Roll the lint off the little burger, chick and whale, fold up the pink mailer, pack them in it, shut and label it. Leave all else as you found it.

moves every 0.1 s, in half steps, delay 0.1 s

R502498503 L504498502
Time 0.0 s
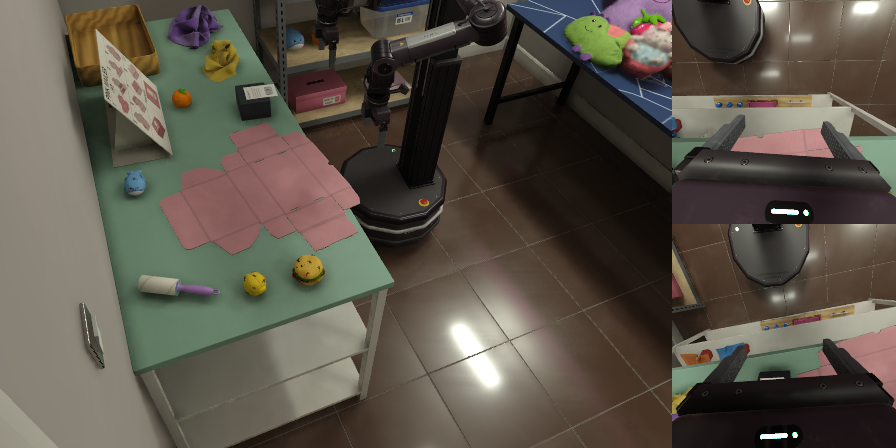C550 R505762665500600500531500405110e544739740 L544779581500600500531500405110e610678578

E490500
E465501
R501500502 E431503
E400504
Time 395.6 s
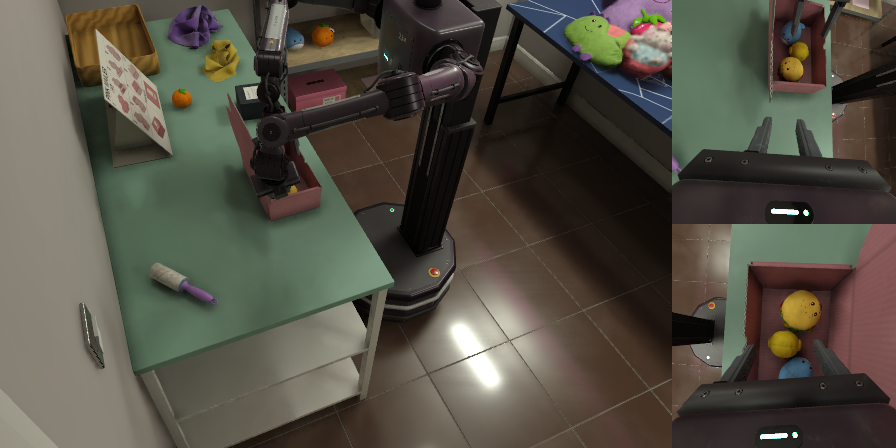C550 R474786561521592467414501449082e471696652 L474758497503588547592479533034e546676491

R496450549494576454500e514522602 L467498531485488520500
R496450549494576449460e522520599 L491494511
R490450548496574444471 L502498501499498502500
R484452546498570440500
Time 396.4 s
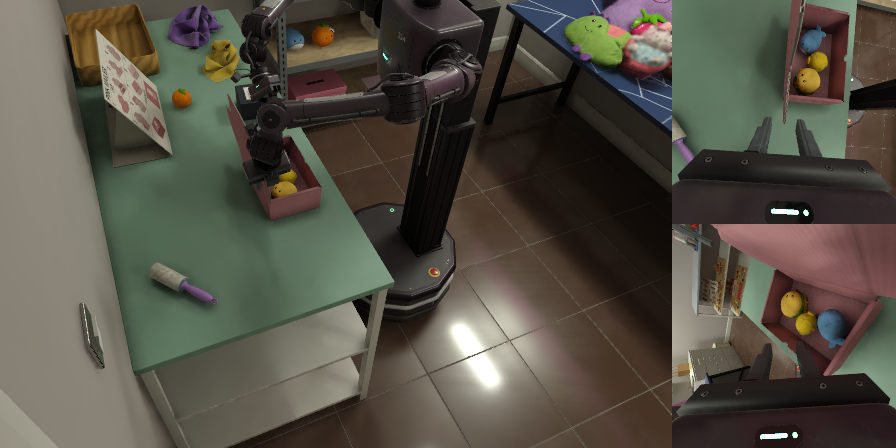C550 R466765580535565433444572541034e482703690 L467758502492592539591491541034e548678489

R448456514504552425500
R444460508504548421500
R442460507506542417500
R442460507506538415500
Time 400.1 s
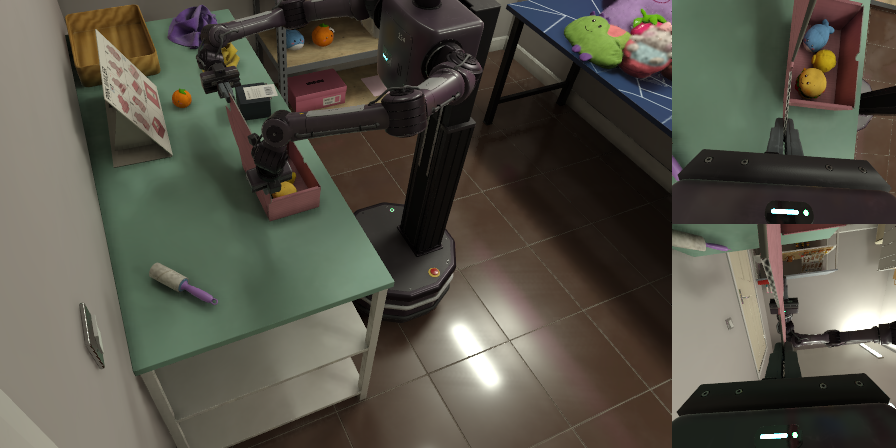C550 R437740569541500409591503541002e479724672 L467770507489592538590493544002e549684487

R538514517466498577500
R536520513466498577500
R532526512466498577500
R527530512466500577500 L504500502
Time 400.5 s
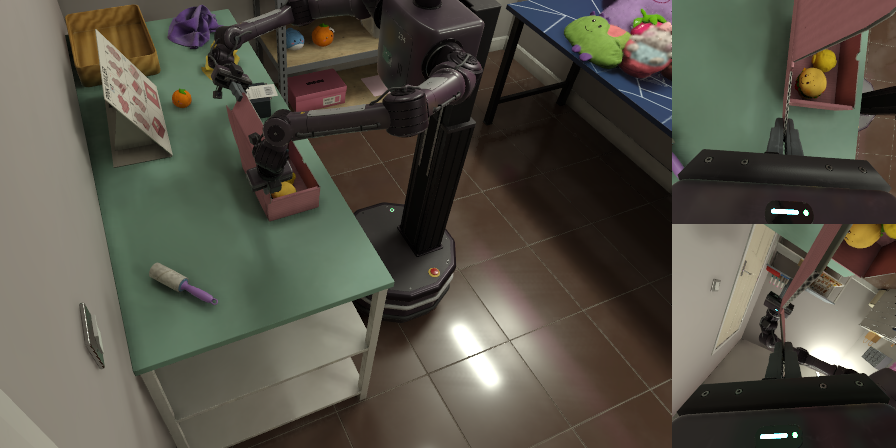C550 R445742573541500409573560533002e484726682 L467770507488592537590494544002e550684486

R524534510466500577500
R518538508466498577500
R513540506466498577500
R505540502466500577500
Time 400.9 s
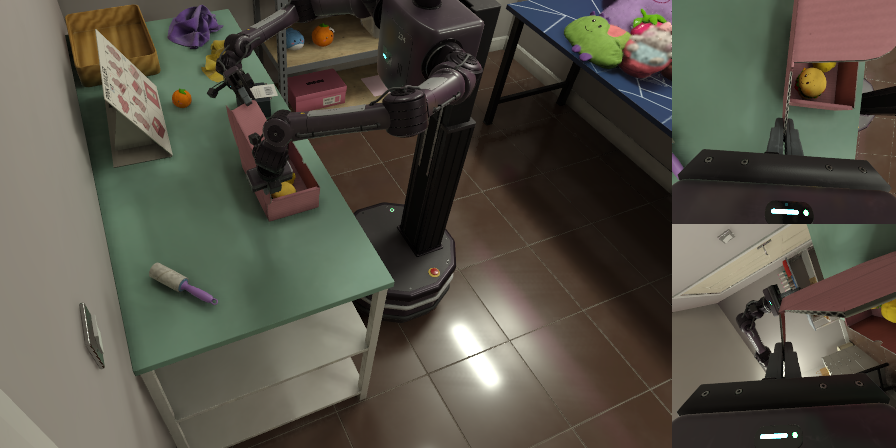C550 R449748574541499409533593514002e486725687 L467770507488592538590494544002e550684486

R502534501471500566500
R502504501498500510500
R504472500524500450500
R501460498536500424500
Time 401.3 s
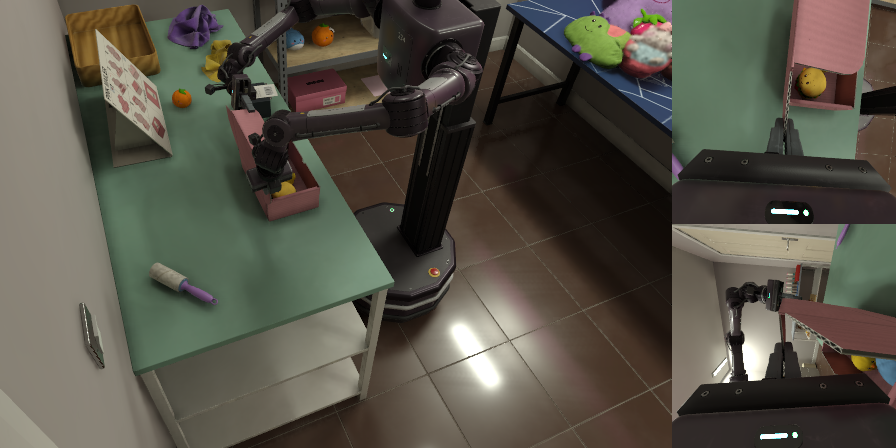C550 R450755575541499409490599495002e485725687 L467770507488592538590493544002e550684486

R497462497533500429524
R497478497518500458500
R501492498506500485500
hold
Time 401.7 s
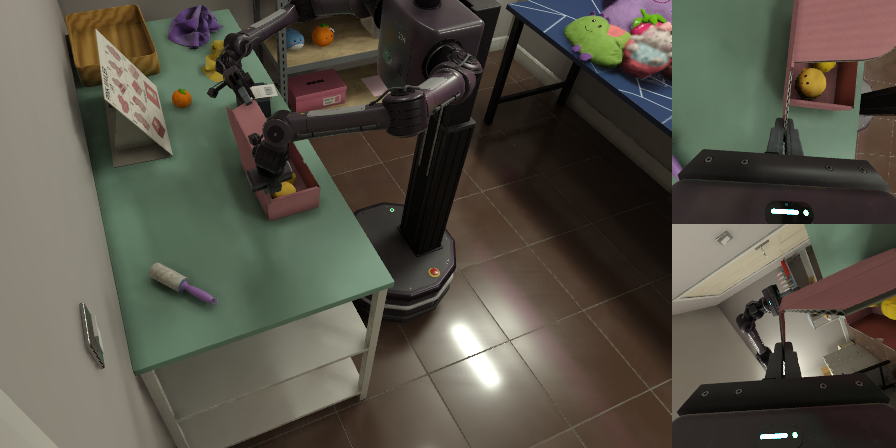C550 R449748575541500409535592516002e486726686 L467770507488592538590493544002e549684486

hold
hold
R502496501501500498500
R496486498510500476500
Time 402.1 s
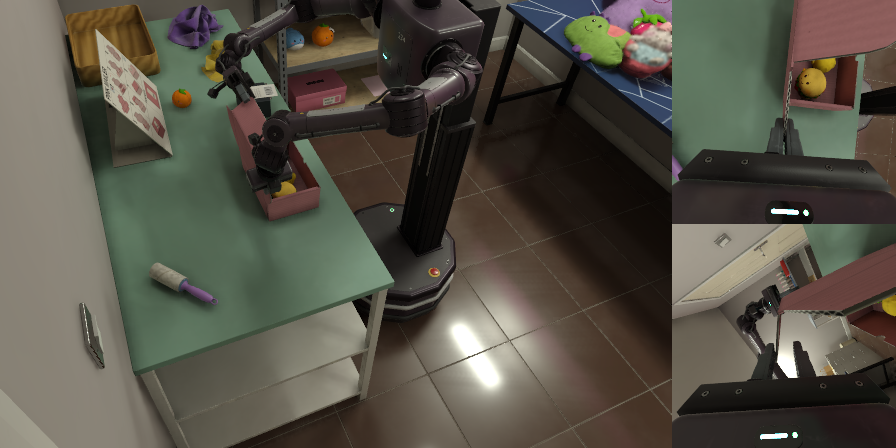C550 R449748574541500409538591517026e486726686 L467770507489592538590493544002e549684486

R488478501518500458500
R477484532515500470500
R472494560504500495508
R479502554497504538500
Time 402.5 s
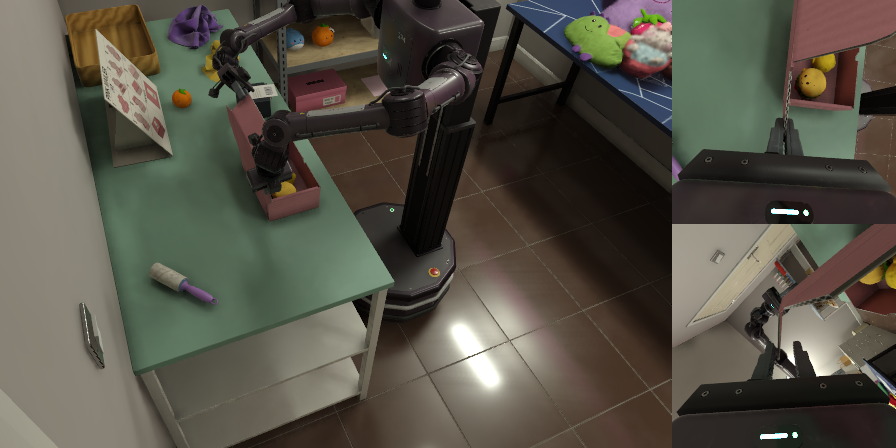C550 R446745577541500409556579525026e485725686 L467770507489592538590493544002e549684487

R488508532494506574500
R492508518494506589500
R491508516495504592500
R491510516497498592500
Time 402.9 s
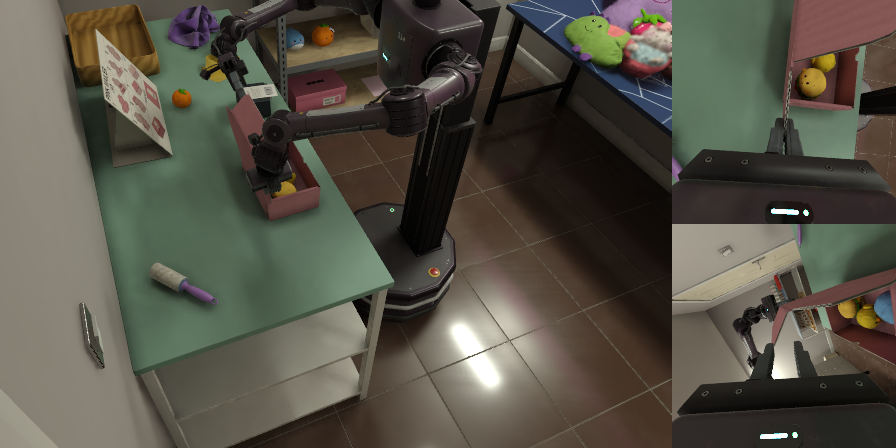C550 R441747585534514407516597521034e487717693 L467770507489592538590493544002e549684487

R488510517501492592500
R483504514506484590500
R480500511512476586500
R477498507517466580500
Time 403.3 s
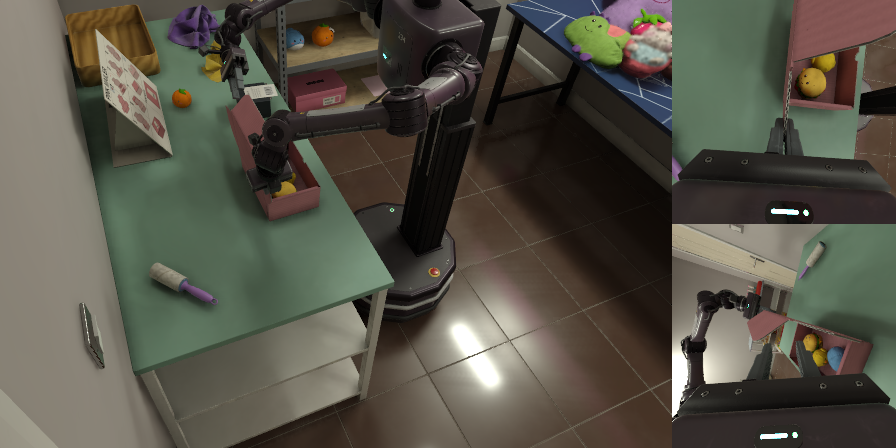C550 R439749589524532408457588519034e488708697 L467770507489592538590493544002e549684487

R476498505522456573500
R476502505527448564500
R477508507530444557500
R478516515530438550500
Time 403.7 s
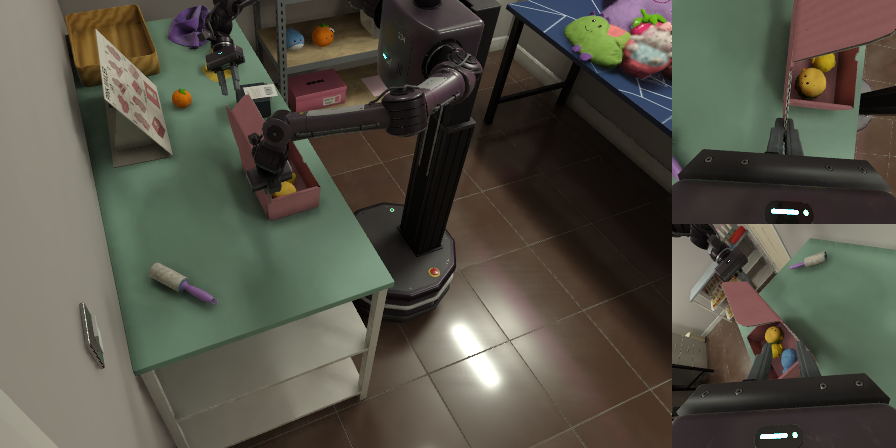C550 R433749590522557421412546509034e481696688 L467770507489592538590493544002e549684487

R479524517531436544500
R488534501537442540500
R499538487541454536500
R506526487527474523500
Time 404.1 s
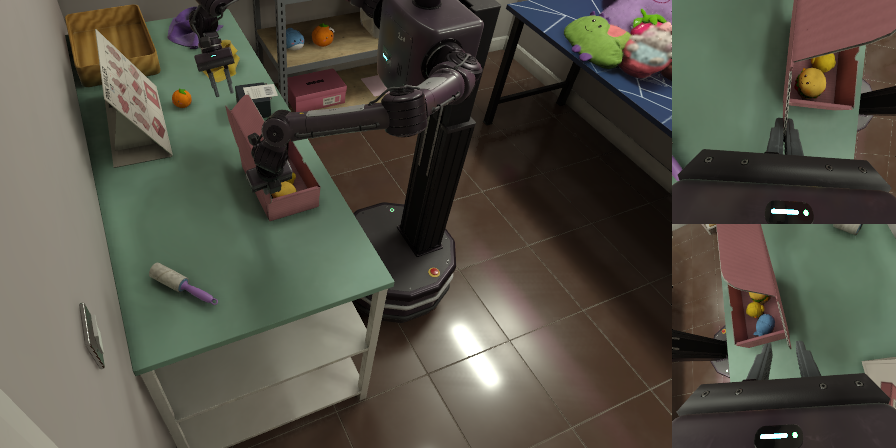C550 R427755593526585454406512469034e475681666 L467770507489592538590493544002e549684487

hold
hold
hold
hold
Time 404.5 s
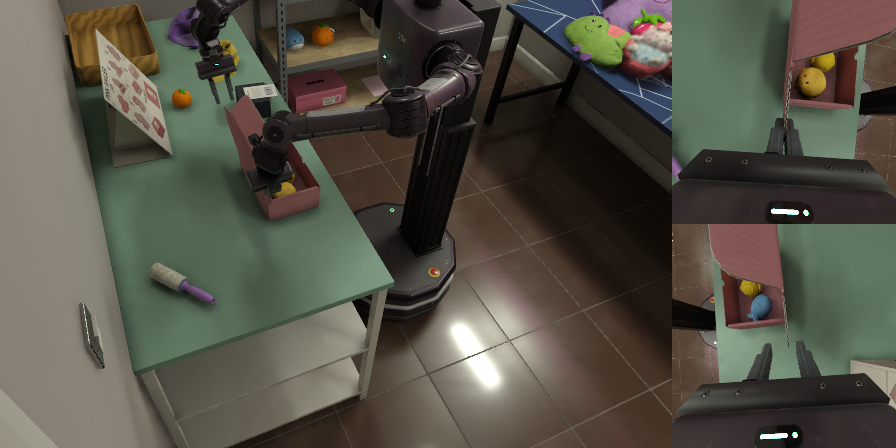C550 R427758591522592467409507459034e475678659 L467770507489592538590493544002e549684486

hold
R504526486501500498496
R502552475502500496490
R506556476
